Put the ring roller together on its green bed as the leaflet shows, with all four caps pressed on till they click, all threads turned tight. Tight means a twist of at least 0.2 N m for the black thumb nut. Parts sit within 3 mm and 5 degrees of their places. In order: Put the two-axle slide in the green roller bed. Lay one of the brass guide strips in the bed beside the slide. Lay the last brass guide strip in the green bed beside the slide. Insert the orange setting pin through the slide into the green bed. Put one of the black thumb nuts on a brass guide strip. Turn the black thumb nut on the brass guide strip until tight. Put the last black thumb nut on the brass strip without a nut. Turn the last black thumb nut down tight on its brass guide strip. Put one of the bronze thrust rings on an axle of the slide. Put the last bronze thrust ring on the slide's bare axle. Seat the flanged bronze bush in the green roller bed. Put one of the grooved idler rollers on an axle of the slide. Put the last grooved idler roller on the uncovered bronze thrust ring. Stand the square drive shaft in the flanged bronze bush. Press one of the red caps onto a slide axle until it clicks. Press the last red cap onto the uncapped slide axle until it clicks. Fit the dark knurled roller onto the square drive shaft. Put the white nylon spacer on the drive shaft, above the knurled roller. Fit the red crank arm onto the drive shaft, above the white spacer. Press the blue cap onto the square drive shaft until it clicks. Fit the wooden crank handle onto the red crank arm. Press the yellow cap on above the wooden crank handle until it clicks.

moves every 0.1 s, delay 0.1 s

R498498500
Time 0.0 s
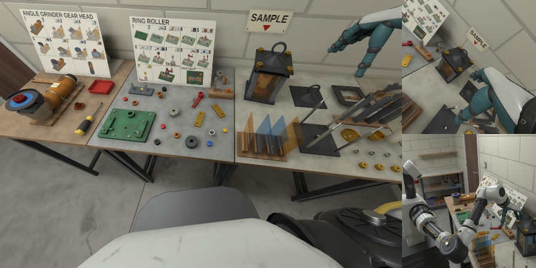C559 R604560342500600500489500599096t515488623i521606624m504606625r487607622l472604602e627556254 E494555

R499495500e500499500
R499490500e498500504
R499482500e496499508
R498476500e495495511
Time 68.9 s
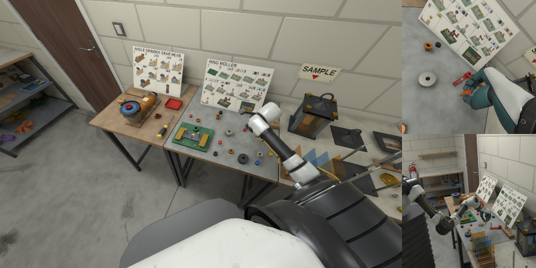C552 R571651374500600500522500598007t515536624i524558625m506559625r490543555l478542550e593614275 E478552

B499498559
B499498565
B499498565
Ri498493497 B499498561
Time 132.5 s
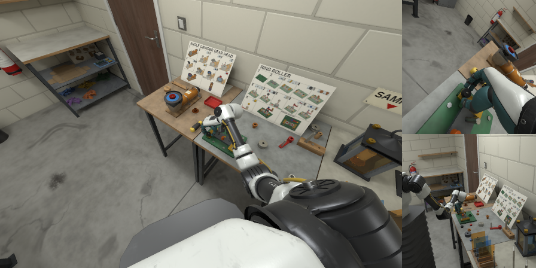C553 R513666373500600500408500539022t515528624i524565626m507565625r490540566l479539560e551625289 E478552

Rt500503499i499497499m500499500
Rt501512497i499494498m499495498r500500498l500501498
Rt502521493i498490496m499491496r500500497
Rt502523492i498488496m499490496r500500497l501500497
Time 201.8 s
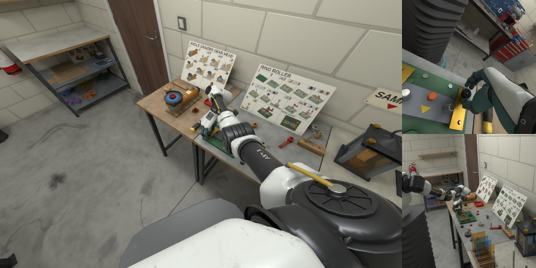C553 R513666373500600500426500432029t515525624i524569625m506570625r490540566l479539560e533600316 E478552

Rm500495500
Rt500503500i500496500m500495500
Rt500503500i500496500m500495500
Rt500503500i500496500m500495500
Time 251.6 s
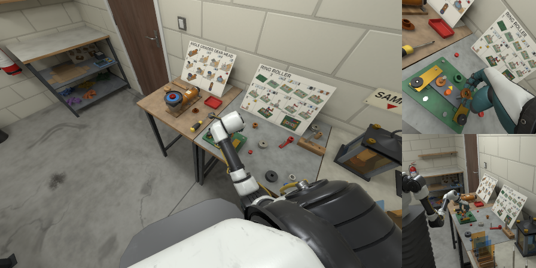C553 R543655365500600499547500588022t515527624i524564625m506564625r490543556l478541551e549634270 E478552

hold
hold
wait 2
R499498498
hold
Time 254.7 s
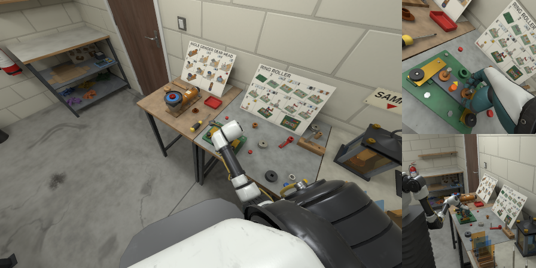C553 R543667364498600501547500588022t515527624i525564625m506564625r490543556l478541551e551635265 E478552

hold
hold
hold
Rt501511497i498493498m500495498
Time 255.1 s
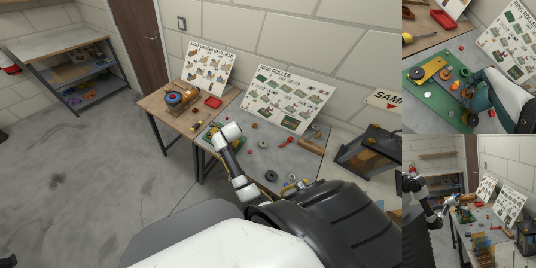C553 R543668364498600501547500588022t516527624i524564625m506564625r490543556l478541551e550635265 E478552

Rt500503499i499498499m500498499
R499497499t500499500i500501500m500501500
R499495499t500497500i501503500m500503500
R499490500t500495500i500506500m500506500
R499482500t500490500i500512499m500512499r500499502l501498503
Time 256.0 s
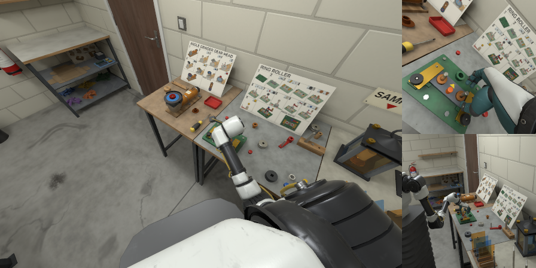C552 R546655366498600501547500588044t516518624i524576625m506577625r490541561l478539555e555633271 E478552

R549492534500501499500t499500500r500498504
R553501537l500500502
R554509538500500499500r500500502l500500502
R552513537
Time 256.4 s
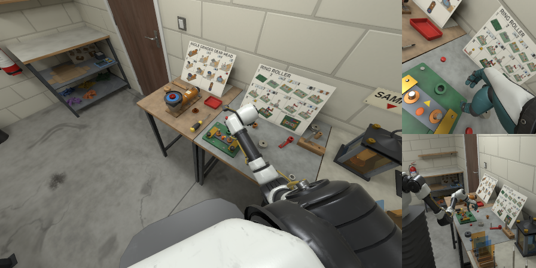C553 R563654379499600500548500588044t515517624i524576625m506577625r490539564l478539558e571624282 E478552

R550519536500500499500r500501501l500500502
R546523533500500499500r500501501
R534522524
R521518514l501500500
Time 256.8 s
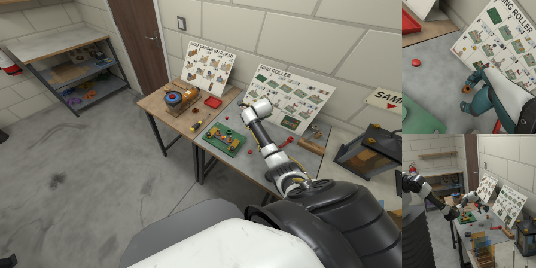C553 R583662393500600499547501588044t515517624i524576625m506577625r490540566l478539560e573617291 E478552

R509510505
hold
hold
hold
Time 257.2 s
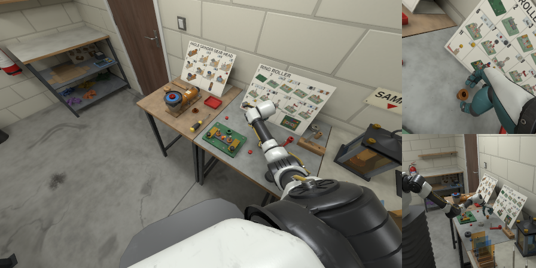C553 R587666395500600500547500588044t515517624i524576625m506577625r490540566l479539560e573617293 E478552

R498504499501499499500t500505500i499495500m500495500
R498509499
R498510498i500495500m500495500
R499505498t500503500i500496500m500495500
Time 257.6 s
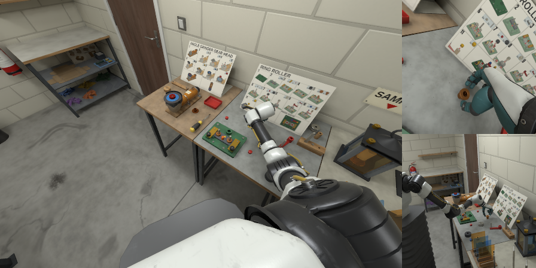C553 R587669395501600500547499588035t515521624i523572625m506572625r490540566l479539560e571617292 E478552

R499502499t500503500i500496500m500495500
Rt500503500i500496500m500495500
R499498499t500503500i500496500m500495500
Rt500499500i500495500m500499500
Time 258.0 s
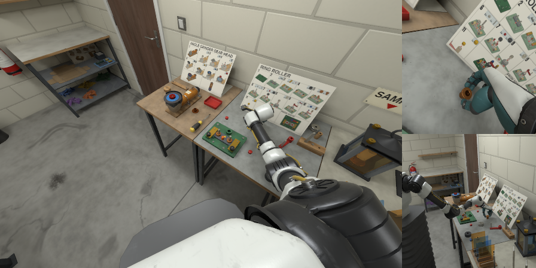C553 R586670395501600500547499588028t515524624i524567625m506567626r490540566l479539560e571618292 E478552

Rt500503500i500499500m500498499
Rt501511498i499497499m500496498r500500498l500500498
R500496499t502516496i499496498m500494497r500500497
R499494499i499494498r500500497l501500497
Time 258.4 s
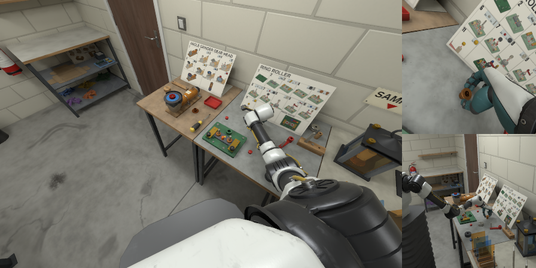C553 R586670395501600500547499588026t515525624i524566625m506566625r490540565l479539558e571618292 E478552

R497489499t501515496i499492498m500492497r500500497
R492485498i499491498r500500497l501500498
R478479496500501500500r500500497l500500498
R461475493500502500500t500515497m499491498r500500497l500500498
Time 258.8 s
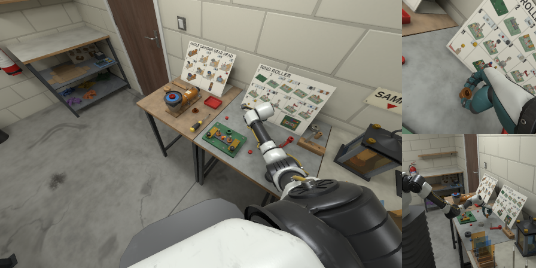C553 R585666395501600500547499588025t516526624i524566625m507565625r490540561l479539556e571618292 E478552

R450476489t500516496l500500498
R447482486r500501497l500501498
R447489483m500492497l500501498
R447494481499499501500
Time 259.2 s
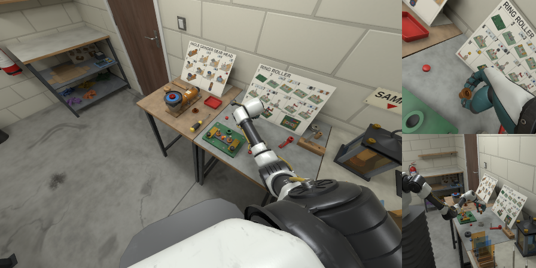C553 R566659391501600501548499588024t515526624i524565625m506565626r491541558l479540553e561624289 E478552

R452501480r499501499l500501499
R458506481
R470507486
R481505491r500502499l500501499
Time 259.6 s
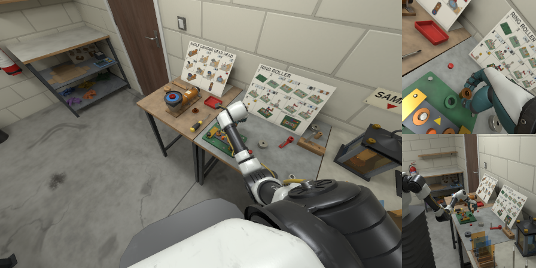C553 R548660384500600500548500588024t515526624i524565625m506565626r490541557l478541552e549628284 E478552

R491502496
R497500498
hold
hold
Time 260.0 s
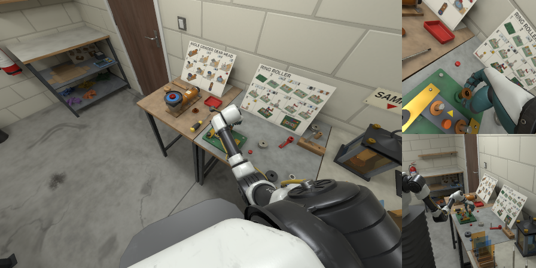C553 R544661382500600500548500588024t515526624i524565625m506565626r490543556l478542551e548629283 E478552

R499498498500500499500
R499499498500499497500
R499501498
R499503498501500498500
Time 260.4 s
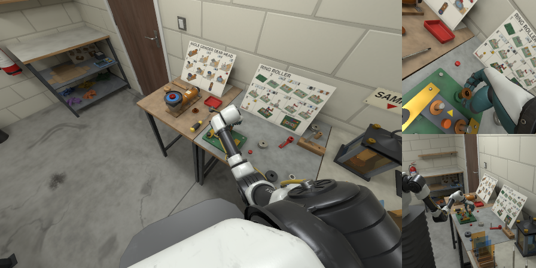C553 R544662382503600500547499588024t515526624i524565625m506565626r490543556l478542551e547629283 E478552

R500504498
R499505499
R500504499
R499505499
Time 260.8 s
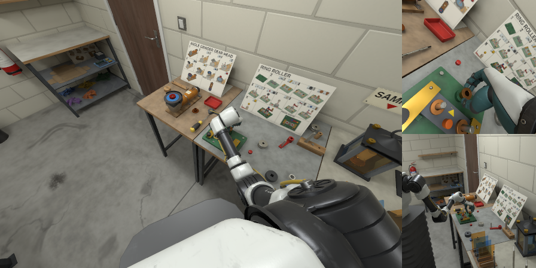C553 R544664382503600500547498588024t515526624i524565625m506565626r490543556l478542551e546630282 E478552

R500504499
R499504499
R499504499
R499504499
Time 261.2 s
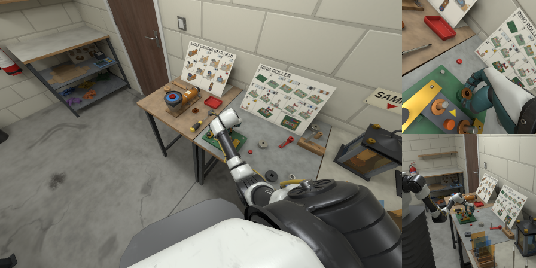C553 R544667382503600500547498588024t515526624i524565625m506565626r490543556l478542551e546630281 E478552

R499503499
R499501499
hold
hold
Rt500510498i499495499m500495499
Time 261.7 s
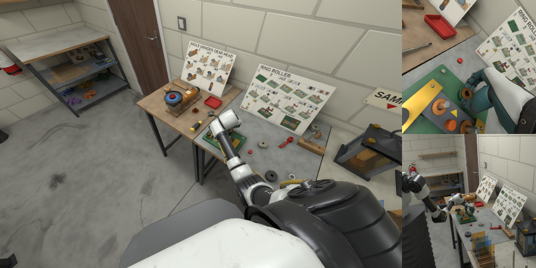C553 R544668382504600501547498588024t515526624i524565625m506565625r490543556l478542551e546630281 E478552

R499499499t500502500i500499500m500499500
Rt500498500i500502500m500502500
R499497499t500497500i500504500m500504500
R500493499t500493500i500508500m500510500r500499501l500499501
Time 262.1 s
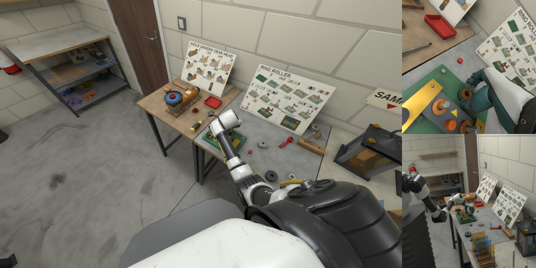C553 R544668382503600500547498588029t515523624i524568625m506567625r490543556l478542551e546630281 E478552

R502488500t500483500i500519500m500521500r500499502
R512482501500500501500t500486500i500516500m500517500r500498506l501498505
R523478503i500509500m500509500r500499504l501499503
R536483505r500499507l501499505
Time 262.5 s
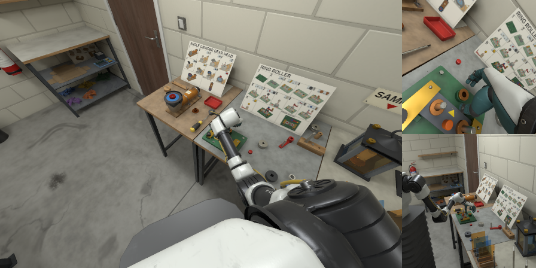C553 R548663382503600500547498588062t515509625i524585626m506586626r490541560l478540554e551629283 E478552

R541491505499500501500l500499504
R537498505499500502500r500499503l500499504
R527500504r500500501
R514500502r500500501
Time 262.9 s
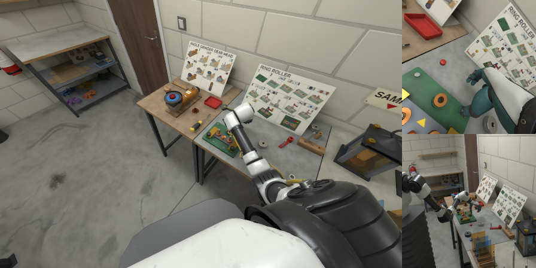C553 R562661385501600499547500588064t515507624i524586626m506586626r490540565l478539559e563625285 E478552

hold
hold
hold
B501497497
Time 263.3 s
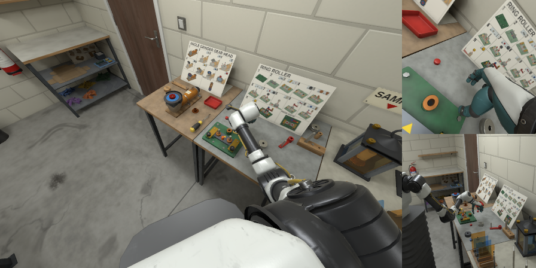C553 R564661385501600499547500588064t515507624i524586626m506586626r490540566l478539559e565625285 E478552

B504486490
B508473479
B511461470
B513453464
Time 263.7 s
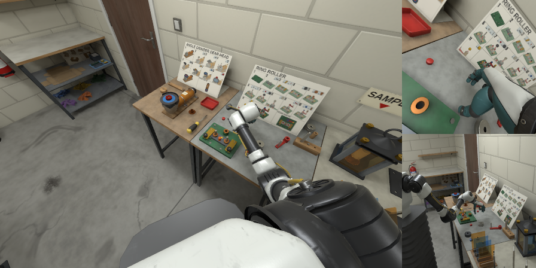C552 R566660386501600500547500588064t515507624i524586626m506586626r490540566l478539559e570625287 E478552

B513451463
B512455466
B510463472
B507476481
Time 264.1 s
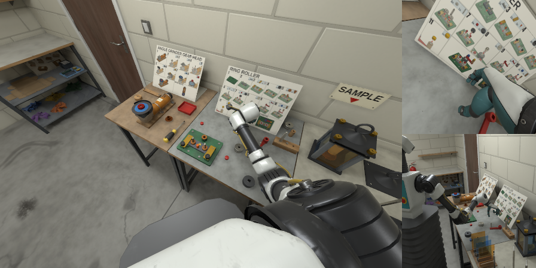C553 R564662385500600499547501588064t515507624i524586626m506586626r490540566l478539559e565625283 E478552

B503489491
hold
hold
hold
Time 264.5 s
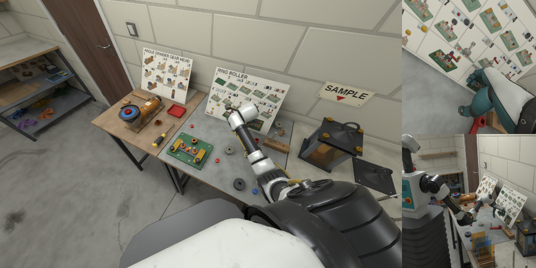C553 R564660385501600500547500588064t515507624i524586626m506586626r490540566l478539559e564625285 E478552

hold
R504501501
hold
hold
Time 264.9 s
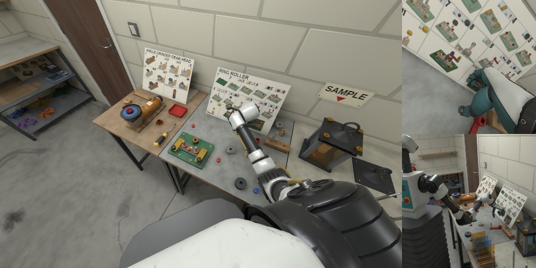C553 R565661385501600499547500588064t515507624i524586626m506586626r490540566l478539559e565625285 E478552

hold
hold
hold
R503486502
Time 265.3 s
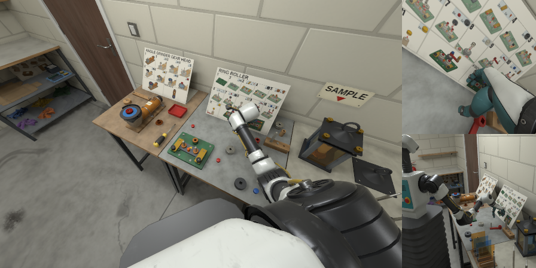C553 R564661385501600499547500588064t515507624i524586626m506586626r490540566l478539559e565625285 E478552

R507472506500499500500
R512454510500498500500
R517445511500498500500
R523439511
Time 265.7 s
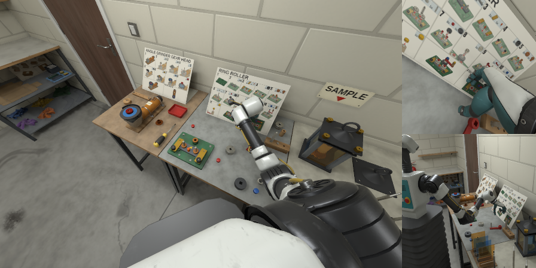C553 R568649388501600499546500589063t515507624i524586626m506586626r490540566l478539559e570619290 E478552

R527440510500499500500
R531442508
R534443507
R538444506
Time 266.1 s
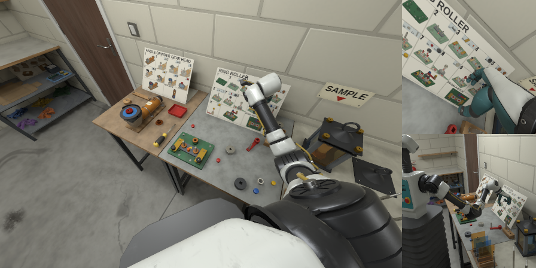C553 R579626392501600499545500589063t515507625i524586626m506586626r490540566l478539559e582607298 E478552

R540447504
R544450503500501500500
R546454503
R552462503
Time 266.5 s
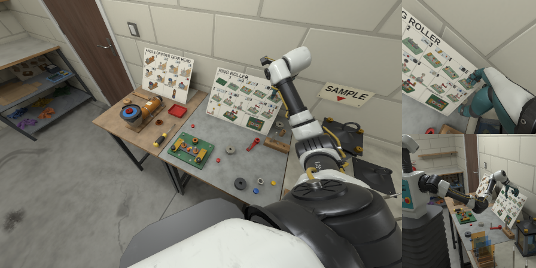C553 R596606395500600499545501589063t515507625i524586626m506586626r490540566l478539559e593592301 E478552

R556473503
R558495502
R557515502
R549534501
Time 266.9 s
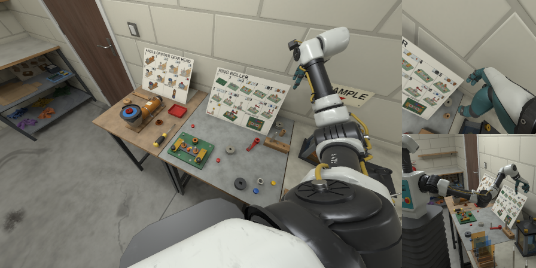C553 R619599397500600499545501589063t515507625i524586626m506586626r490540566l478539559e599582301 E478552

R540546501
R528556499501500499500
R514561499
R494561497
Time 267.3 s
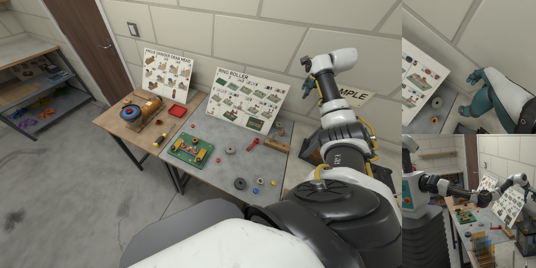C553 R634618397500600499545501589063t515507625i524586626m506586626r490540566l478539559e598586299 E478552

R478559496
R474559496501501500500
R479561497
R487562498
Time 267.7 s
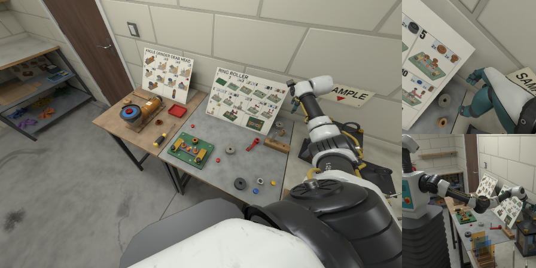C553 R627643397500600500546500589063t515507625i524586626m506586626r490540566l478539559e593597297 E478552

R493561499
R497547499
R498530499
R499513498500501499500
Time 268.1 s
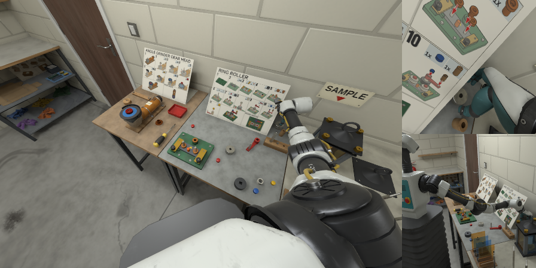C553 R625665397499600500546500589063t515507625i524586626m506586626r490540566l478539559e583602302 E478552

hold
hold
hold
R499497498
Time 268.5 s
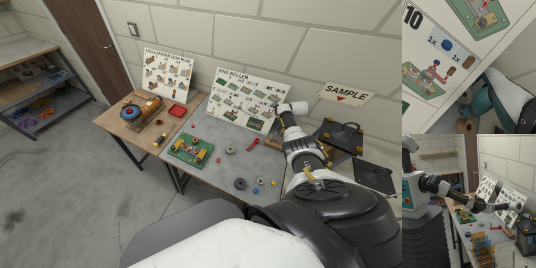C553 R625667397500600500547500588063t515507625i524586626m506586626r490540566l478539559e581602303 E478552

R499496498
R498489496500503500500
R497479492500507500500
R494468487501511500500
R491460484501514500500
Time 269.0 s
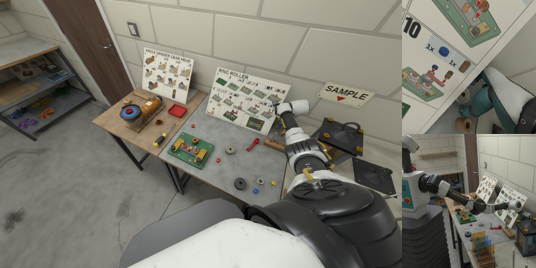C553 R625663395500600500552500585063t515507625i524586626m506586626r490540566l478539559e587604296 E478552

R486454480500517500500
R478453475499520500500
R467458471499520501500
R456468471500518501500
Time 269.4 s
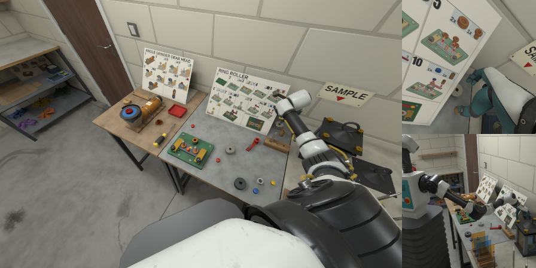C553 R616644386501600501574499568063t515507625i524586626m506586626r490540566l478539559e598601287 E478552

R448480473499515501500
R443492479499510500500
R439500484
R438506489499500501500
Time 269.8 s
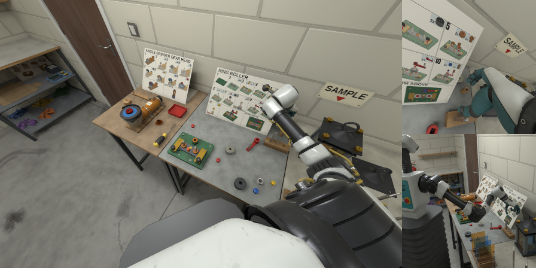C553 R598639378501600501583499556063t515507625i524586626m506586626r490540566l478539559e591610285 E478552

R438510491499496501500
R439513490499492500500
R441515485499487500500
R445519477500481500500
